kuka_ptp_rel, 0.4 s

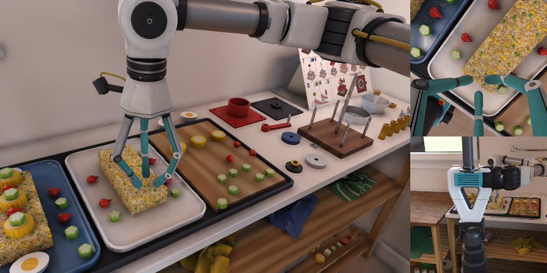R joints 91 38 -84 102 -94 93 -30, 507 -84 84, 0 1 -100, 5 -100 -1, 23, tips 0 -17 200, 15 9 200, -15 9 200. Torso joints 276. Camera 112 162 458, 61 -60 -51, -66 -75 9

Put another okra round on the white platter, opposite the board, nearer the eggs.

PTP_REL {A1 -1.60, A2 15.94, A3 -0.29, A4 4.79, A5 -0.24, A6 -2.10, A7 -10.43}
GRIP(23.0)
SET_torso({t1 0.9})
